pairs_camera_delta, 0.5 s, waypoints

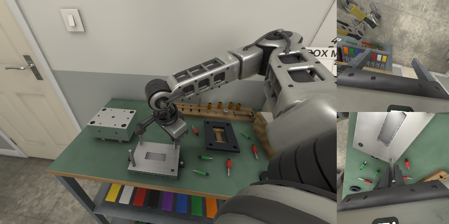R 26 97 481, 24 66 71, -60 -47 64, 11. L -388 189 108, 0 80 59, -99 -7 9, 110. Base. Head -40 36. Camera 439, 0 -81 -59

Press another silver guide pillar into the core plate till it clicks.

R: position x=+0 y=-2 z=-1 rotation rx=+0.0 ry=-0.1 rz=+0.1 grip=+16 | L: position x=+0 y=+0 z=+0 | base forward=+0 left=+0 turn_left=+0.0
